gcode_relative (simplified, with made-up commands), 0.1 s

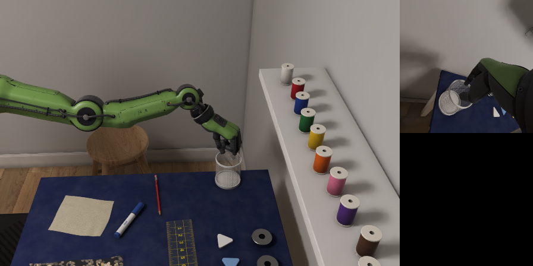R 571 -701 123, 5 -10 -99, 39 -91 11, 11, tips 15 28 125, 15 65 126, 6 43 75, -10 40 66. Camera -244 -1318 980, 59 53 -61, 67 -74 0

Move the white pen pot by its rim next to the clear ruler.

G91 G1 X0.1 Y0.8 Z-0.1 A-0.4 B-0.1 C-0.1 S11.6
